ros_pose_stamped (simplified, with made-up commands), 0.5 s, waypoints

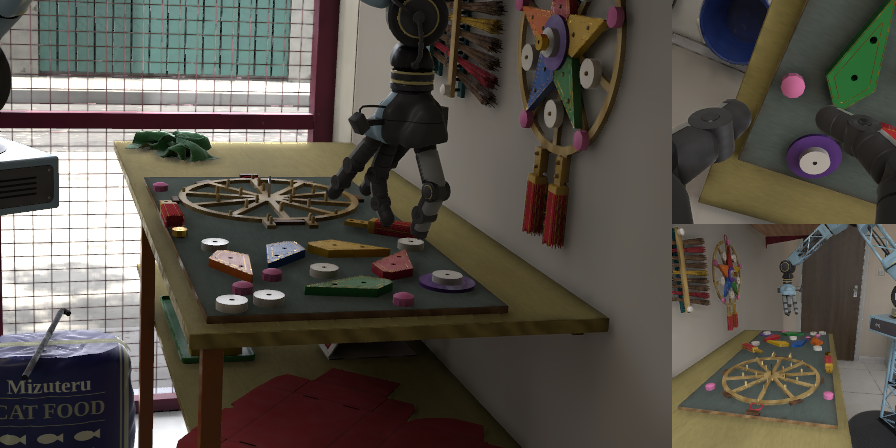R 459 -555 147, 0 0 -100, 14 99 0, 47, tips 0 -36 176, 30 125 157, 0 34 178, -30 125 157. Base. Camera -671 -1577 517, 68 69 -25, 72 -69 5
pose: {position: {x: 0.4589, y: -0.5552, z: 0.1471}, orientation: {x: 0.068, y: 0.998, z: -0.002, w: 0.002}}
gripper: {position: 0.0468}
thumb: {thumb_x: 0.0000, thumb_y: -0.0363, thumb_z: 0.1758}
index: {index_x: 0.0303, index_y: 0.1247, index_z: 0.1569}
middle: {middle_x: 0.0000, middle_y: 0.0338, middle_z: 0.1784}
ring: {ring_x: -0.0303, ring_y: 0.1247, ring_z: 0.1569}
base: {forward: 0.0000, left: 0.0000, turn_left: 0.000}

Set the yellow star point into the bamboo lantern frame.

pose: {position: {x: 0.5726, y: -0.3841, z: 0.1468}, orientation: {x: 0.284, y: 0.959, z: -0.001, w: -0.002}}
gripper: {position: 0.0476}
thumb: {thumb_x: 0.0000, thumb_y: -0.0364, thumb_z: 0.1763}
index: {index_x: 0.0303, index_y: 0.1252, index_z: 0.1570}
middle: {middle_x: 0.0000, middle_y: 0.0342, middle_z: 0.1785}
ring: {ring_x: -0.0303, ring_y: 0.1252, ring_z: 0.1570}
base: {forward: 0.0001, left: 0.0000, turn_left: -0.001}
